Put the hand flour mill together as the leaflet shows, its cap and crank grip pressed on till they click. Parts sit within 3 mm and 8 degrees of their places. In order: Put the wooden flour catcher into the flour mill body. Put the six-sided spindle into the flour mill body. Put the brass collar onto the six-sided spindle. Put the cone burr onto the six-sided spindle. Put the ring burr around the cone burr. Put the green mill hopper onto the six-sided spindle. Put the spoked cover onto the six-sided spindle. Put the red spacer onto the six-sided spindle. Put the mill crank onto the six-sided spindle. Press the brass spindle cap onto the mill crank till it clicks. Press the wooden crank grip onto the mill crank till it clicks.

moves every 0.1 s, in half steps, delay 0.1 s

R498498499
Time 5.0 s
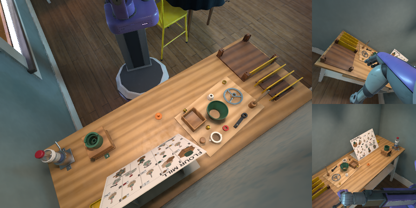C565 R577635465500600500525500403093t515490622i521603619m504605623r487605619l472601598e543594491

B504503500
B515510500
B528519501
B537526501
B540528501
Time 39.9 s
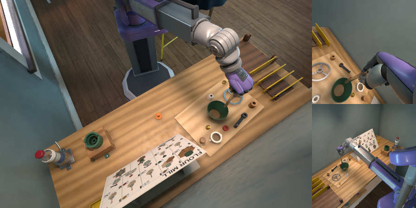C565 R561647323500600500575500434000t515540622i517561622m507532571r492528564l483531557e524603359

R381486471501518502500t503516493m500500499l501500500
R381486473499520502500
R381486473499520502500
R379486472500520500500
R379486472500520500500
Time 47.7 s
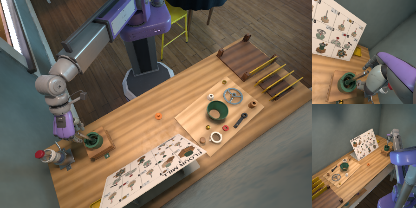C565 R406657286500600500502500400018t515522622i516577623m506534581r491530573l483531564e409612338

Rm500501503r500501503l500500504
Ri499498500m500501504r500501503l500500504
Ri500498500r500501503
Ri500497500l500501502
hold
R500498500l500501501
R500492500m500500501l500501502
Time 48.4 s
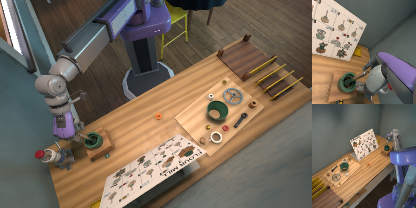C565 R406657286500600500502500400018t515521622i515574623m506536586r492531578l482531569e409612338

R500476500
R503456503
R510436508500498500500
R527434516499496498500
R560466532501492496500
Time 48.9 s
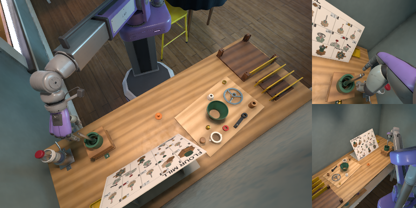C565 R407650286500600500502500400018t515521622i515573623m506536587r492532578l482532571e410605338

R588504545500490494500
R601526554502488491500
R604528555502486491500
R601528554502486491500
R603526552502486491500
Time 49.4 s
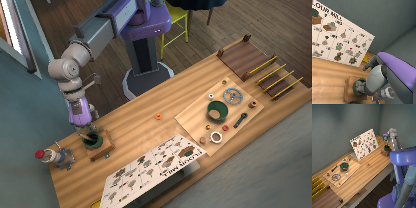C565 R427649297505600501511500401018t515521622i515573623m506536587r492532578l482532571e423605347

R603526552502488491500
R603526552502488491500
R602526550502488491500
R603528547502486491500
R603528547502486491500
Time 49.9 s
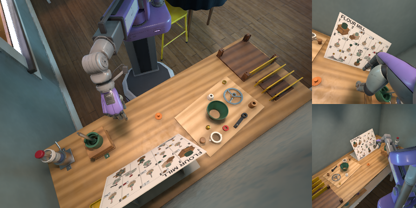C565 R453656309511599503522500402018t515521622i515573623m506536587r492532578l482532571e440612359

R603528545502486491500
R603526545502486491500
R605526545504486493500
R605526545504488493500
R602526543504488491500
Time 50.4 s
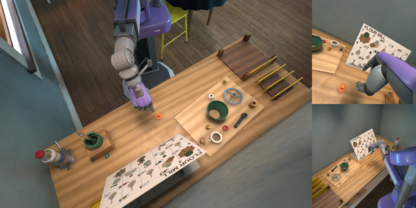C565 R480664320516598506533500406018t515521622i515573623m506536587r492532578l482532571e458619367

R605526545502486491500
R603528545502486491500
R604526543504488493500
R604526543504488493500
R604526543504488493500
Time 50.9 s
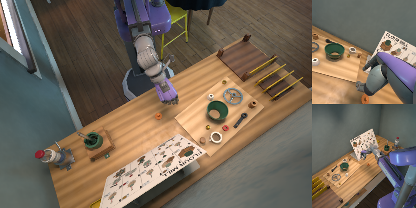C565 R507671331521597511543500410018t515521622i515573623m506536587r492532578l482532571e475626374

R603526545504488491500
R603526545504488491500
R602526548504486493500
R603526552504486493500
R599526555504488493500
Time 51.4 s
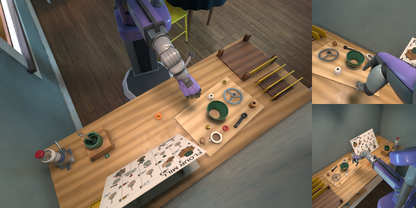C565 R536678344525595517554501416018t515521622i515573623m506536587r492532578l482532571e496634380

R596526557504488493500
R596526559504488493500
R595526562504488493500
R593526564504488493500
R592526567504486493500
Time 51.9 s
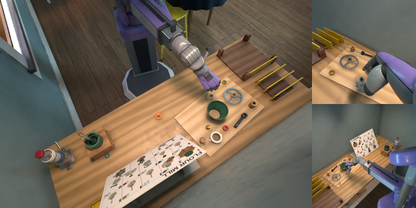C565 R561685359528593523562501422018t515521622i515573623m506536587r492532578l482532571e514640388

R589528563504486493500
R582532559504488493500
R567538549504492493500
R538540527
R513536509501498498500
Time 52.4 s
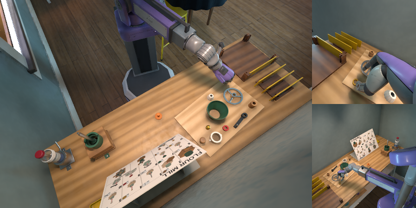C565 R581694373530591529569500428018t515521622i515573623m506536587r492532578l482532571e527649395

hold
R496506499
hold
R498498501
hold
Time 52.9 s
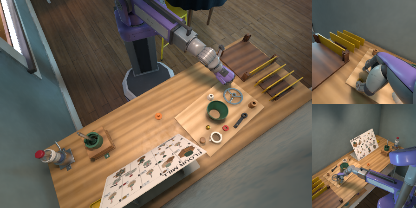C565 R582698374530591530570500428018t515521622i515573623m506536587r492532578l482532571e527651394

R498506501
R496518501
R496530501
R496536501
R496536501
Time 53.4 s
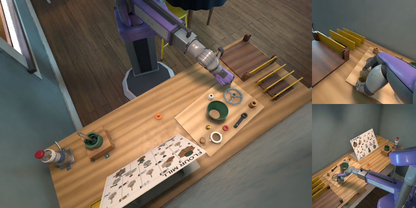C565 R582703374530591530570500428018t515521622i515573623m506536587r492532578l482532571e527656394

R496530501
R498518501
hold
hold
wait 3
R496498499
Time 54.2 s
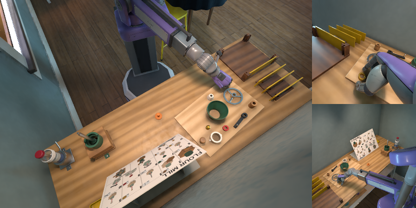C565 R582708374530591530570500428018t515521622i515573623m506536587r492532578l482532571e527659394

hold
hold
hold
Rt500503500i500494500
Rt500505500i500492500
Rt500505500i500492499
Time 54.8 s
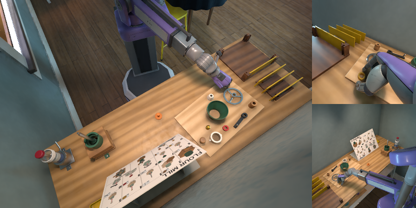C565 R581708374530591530570500428016t515522622i515571623m506536587r492532578l482532571e527659394

Rt499505500i500494499
Rt499500500
Ri500499500
Ri500501500
hold
Ri500499500
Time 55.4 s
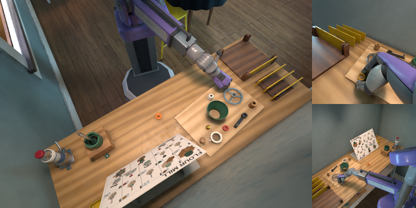C565 R581708374530591530570500428011t515524622i516564622m506536587r492532578l482532571e527659394

Ri500501500
hold
Ri500499500
Ri500501500
hold
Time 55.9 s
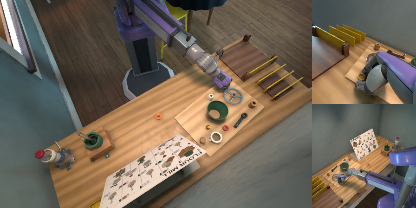C565 R581708374530591530570500428011t515524622i516564622m506536587r492532578l482532571e527659394

Ri500499500
Ri500501500
hold
Ri500499500
Ri500501500
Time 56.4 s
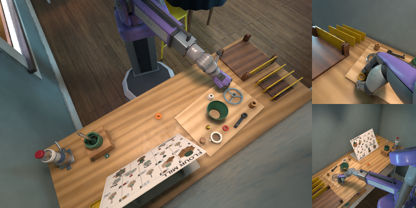C565 R581708374530591530570500428011t515524622i516565622m506536587r492532578l482532571e527659394

Ri499500500
Ri500499500
Ri500499500
hold
Ri500497500
Ri501495499
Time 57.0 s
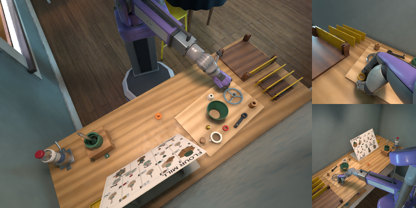C565 R581708374530591530570500428011t515524622i515564622m506536587r492532578l482532571e527659394

hold
Ri501496499
Rt500503499i499507501
Rt501509498i500502500m500500499r500499498l500500499
Rt501514496i500495499m500498496r500499496l501499497
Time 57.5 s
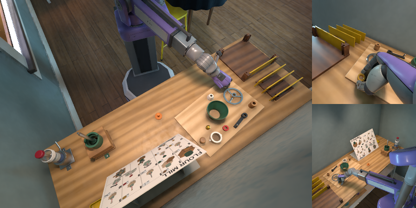C565 R581708374530591530570500428010t515524622i516564622m506536587r492532578l482532570e527659394

Rt502518495i502488497l502499496
Rt501516495m500498496r500499496l502499496
Rt501512497i502488497m500498496r500499496l502500496
Rm500498496r500499496l501499496
Rm500499496r500499496l501499496
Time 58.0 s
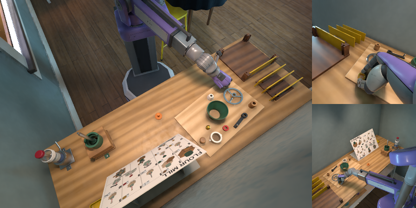C565 R581708374530591530570500428003t515530621i516562622m506533581r492530573l483531564e527659394

Rm501499496r500499496l501499496
R498486501m501499496r500499496
R498468501m500499496r500499496l500500498
R488444493500502500500i502488497m500499496r500499496l500501498
R473426482500504500500t501513496i502489497m500500497r500499496
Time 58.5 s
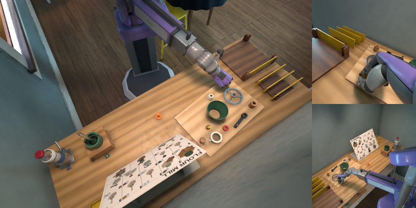C565 R581702373530591529569500428000t516534621i517558621m507531575r492528568l483530559e526655394

R449428464500508500500m500500497r500500496l500501499
R426444447500514500500t501514496i502486495l500501499
R413460436500516500500t500514496m500501498
R408464433500516500500m500501498r500501498
R408468433500516500500m500501498r500501498
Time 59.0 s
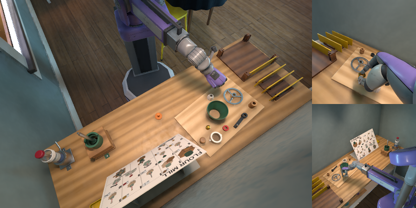C565 R563689360534590526561500421000t516536621i517559622m507532571r492529565l483531557e512644388

R408466435500518500500
R405466436500518500500
R404468441501518502500
R400468442499516502500
R399466446498516501500
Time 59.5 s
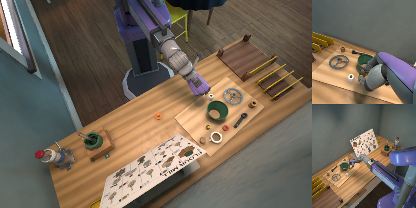C565 R540681345537591521549500413000t516536621i517559622m507533570r492529564l483531556e494637380

R397466448498518501500
R398468452500518500500
R395468455500518500500
R394466458500516500500
R394466460501516502500
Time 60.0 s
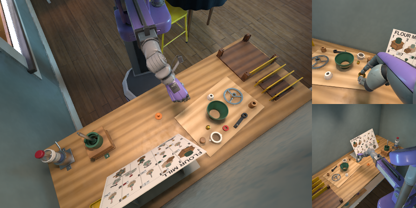C565 R517674334540590515537500407000t516536621i517559622m507533570r492529564l483531556e479632375

R394466458501516502500
R394468460501518502500
R394468460498518501500
R395466462498518501500
R395464462500518500500
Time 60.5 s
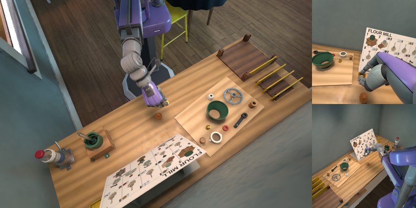C565 R488665322542590509521500402000t516536621i517559622m507533570r492529564l483531556e457624369

R395466462500518500500
R395466464501518502500
R393466464501518502500
R395464464500518500500
R397464461498518501500
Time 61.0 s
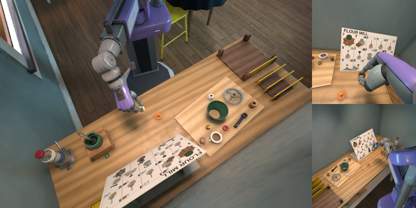C565 R465657313542590504507501400000t516536621i517559622m507533570r492529564l483531556e442619364

R396466459498518501500
R398466457501518502500
R397466455501518502500
R399466454500518500500
R399466454498518501500
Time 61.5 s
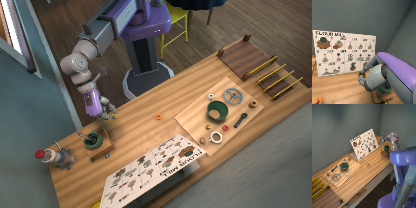C565 R436648301543590497491501400000t516536621i517559622m507533570r492529564l483531556e420610355

R399466454498518501500
R400466452499518502500
R405466455501516502500
R410470456500516500500
R432488468500512500500
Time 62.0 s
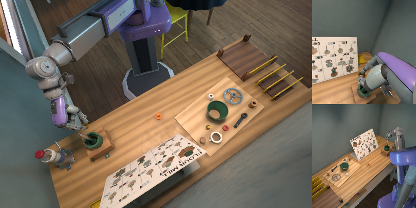C565 R414641290541591491478501403000t516536621i517559622m507533570r492529564l483531556e406604347

R462510483498508501500
R486516495
R496510501
hold
R501498502
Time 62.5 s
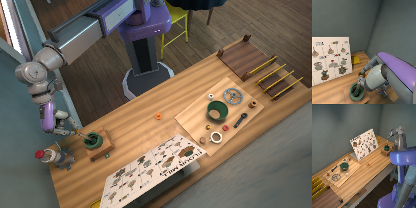C565 R406642287541591488473500404000t516536621i517559622m507533570r492529564l483531556e399604343

hold
hold
hold
R503498503
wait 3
R501480502
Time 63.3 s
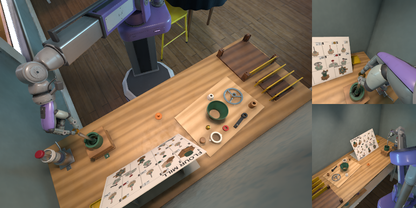C565 R407642287541591488473500404000t516536621i517559622m507533570r492529564l483531556e399604343

R505468505
R527484518498500501500
R551518530494500500500
R565552537492500500500
R568574538492500500500
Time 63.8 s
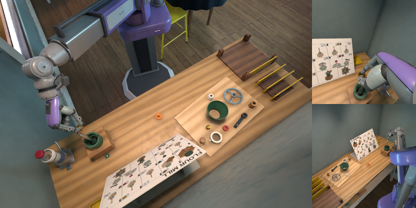C565 R415643291541590485473497404000t516536621i517559622m507533570r492529564l483531556e407606349

R564588537492500500500
R561590534492500500500
R558594532494500500500
R554592531494500500500
R552596532494500500500
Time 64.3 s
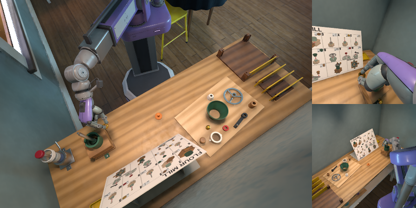C565 R429664298541589480473491404000t516536621i517559622m507533570r492529564l483531556e418624359

R549598530494500502500
R547600529494500502500
R544598526494500500500
R536592519
R525586516498500501500
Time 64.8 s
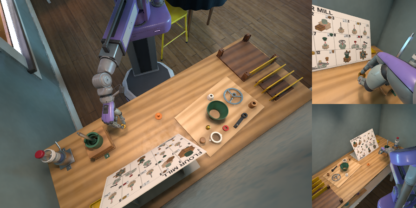C565 R441689305541588475473486405000t516536621i517559622m507533570r492529564l483531556e429646368

R515574510
R508564506
R501552502500500500500
R499540502
R498522501
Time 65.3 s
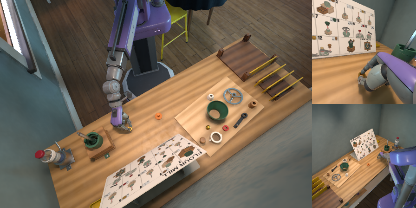C565 R444706306540588474473485405000t516536621i517559622m507533570r492529564l483531556e432661370

hold
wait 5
R498498501
hold
hold
hold
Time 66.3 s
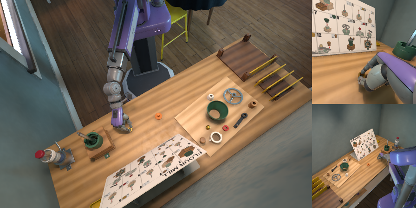C565 R444708306540588475473485405000t516536621i517559622m507533570r492529564l483531556e432664370

R501500502
R501506502
R500510500
R498510501
R499506502
R499504502
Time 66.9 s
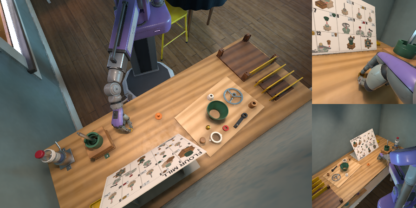C565 R444710306540588475473485405000t516536621i517559622m507533570r492529564l483531556e432665370

R500498500
hold
hold
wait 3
Rt500507498i501492498
Rt500501500i500499500r500500499
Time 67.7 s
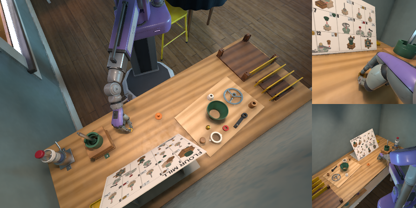C565 R444710306540588475473485405000t516536621i517559622m507533570r492529564l483531556e432665370

Rt500499500i500501500r500500499
Rr499500500
Rt500499500i500501500r499500500
Rt500499500i500502500r500501500
Rt500496500i500505500r501500500
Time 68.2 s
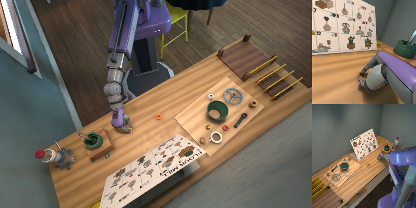C565 R444710306540588475473485405000t516535622i517561622m507533570r492529564l483531557e432665370

Rt499488500i499512501m500501508r500500503l500499505
Rt499488500i498512501m500502511r499500503l500499507
Ri498509501m500502509r499501510l500500506
Rm499502506l500500507
Rr499501507l500502508
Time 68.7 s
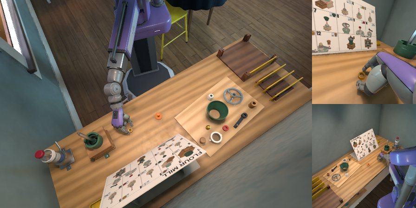C565 R444710306540588475473485405016t515523622i516573623m507534579r492529570l482530562e432665370

Ri500499500m500501503r499501504
R499498502t500499501m500501503l500501502
R499498502502500499500m500501503r500501501l500501502
R500498500506500500500m500501503
R499498496510500499500t499499500
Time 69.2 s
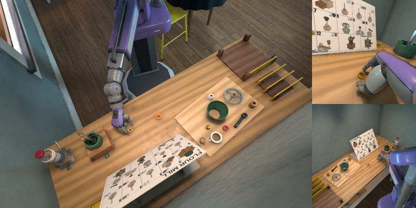C565 R444709306540588475473485405018t515522622i515574623m506536584r491531578l482532569e432665370

R499498496512500499500m500500502
R499496496515500500500l500500501
R499496496515500500500
R499496496513500501500
R499496498508500500500
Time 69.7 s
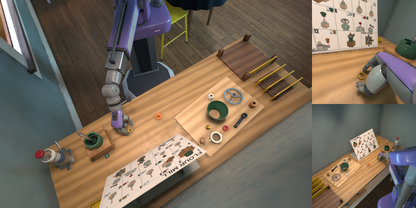C565 R444709306541590485473496404019t515521622i515574623m506536587r491532578l482532570e432662365

hold
R500498500502500499500
hold
hold
hold
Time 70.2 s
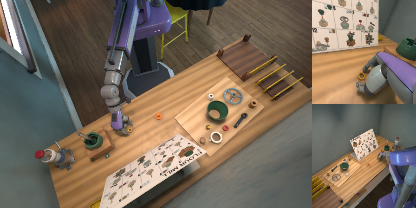C565 R444709305541591488473500404019t515521622i515574623m506536587r491532578l482532570e432660363

R501500502
R500502500504500499500
R499502498506500498500
R499502496506500498500
R499504498506500498500
R500506500
R500504500
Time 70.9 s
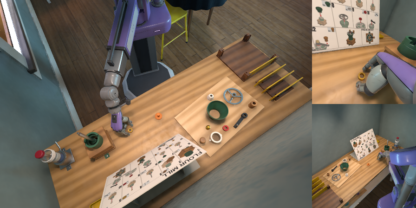C565 R444710305542591492473504404019t515521622i515574623m506536587r491532578l482532570e431660361

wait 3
Ri499500500
hold
hold
R499498502i499500499
Rt500503500i500493500
Rt500505500i500491499
Rt500505500i500495500
